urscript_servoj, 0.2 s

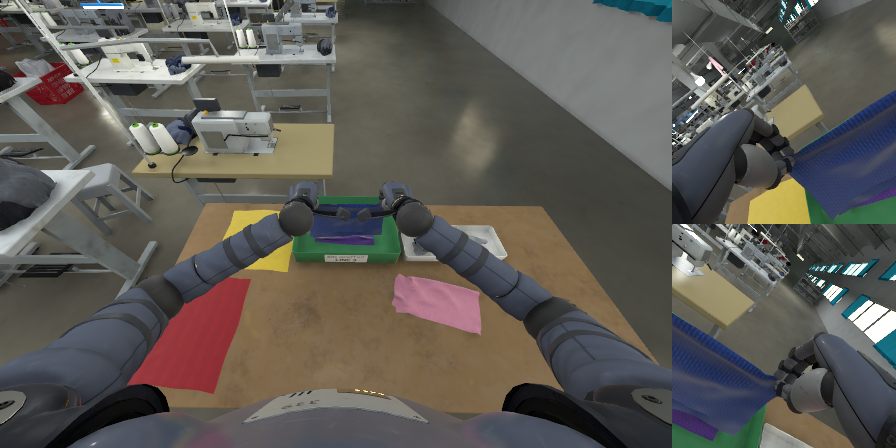R joints 33 35 -48 112 0 -69 57, 592 -148 282, 39 0 -92, 92 0 39, 0, tips 15 45 122, 21 58 125, 4 57 124, -12 54 122, -27 56 110. L joints 40 25 -59 107 -5 -77 63, 594 68 281, 38 0 -92, -92 0 -38, 0, tips 16 -44 122, 20 -57 125, 4 -54 124, -12 -52 122, -28 -54 110. Torso joints 881. Base. Head 0 52. Camera 125 -1 785, 61 0 -79, 0 -100 0
servoj([0.5690, 0.6076, -0.8449, 1.9598, -0.0039, -1.2017, 0.9941]) # right
rq_move(255) # right
set_thumb([0.015, 0.045, 0.122]) # right
set_index([0.021, 0.058, 0.125]) # right
set_middle([0.004, 0.057, 0.124]) # right
set_ring([-0.012, 0.054, 0.122]) # right
set_little([-0.027, 0.056, 0.110]) # right
servoj([0.7006, 0.4331, -1.0297, 1.8708, -0.0875, -1.3385, 1.1037]) # left
rq_move(255) # left
set_thumb([0.016, -0.044, 0.122]) # left
set_index([0.020, -0.057, 0.125]) # left
set_middle([0.004, -0.054, 0.124]) # left
set_ring([-0.012, -0.052, 0.122]) # left
set_little([-0.028, -0.054, 0.110]) # left
set_torso([0.881])
set_base([0.000, 0.000, 0.0000])
set_head([-0.0017, 0.9088])

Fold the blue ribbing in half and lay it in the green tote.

servoj([0.6133, 0.5605, -0.8410, 1.8283, -0.0100, -1.1148, 0.9740]) # right
set_thumb([0.017, 0.057, 0.117]) # right
set_index([0.020, 0.048, 0.122]) # right
set_middle([0.004, 0.056, 0.123]) # right
set_ring([-0.012, 0.055, 0.122]) # right
servoj([0.7313, 0.3993, -1.0176, 1.7425, -0.1041, -1.2364, 1.0977]) # left
set_thumb([0.017, -0.057, 0.116]) # left
set_index([0.020, -0.046, 0.121]) # left
set_middle([0.004, -0.052, 0.123]) # left
set_base([0.000, 0.000, -0.0002])
